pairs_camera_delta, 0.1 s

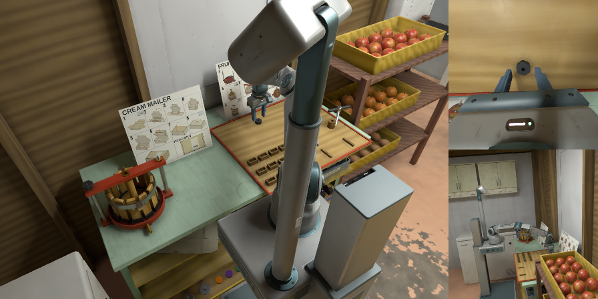R 171 -166 1588, 5 74 67, -84 40 -38, 49. Base. Camera 1005, -5 -74 -67

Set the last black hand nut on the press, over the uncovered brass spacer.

position x=+0 y=+3 z=+4 | base forward=+0 left=+0 turn_left=+0.0
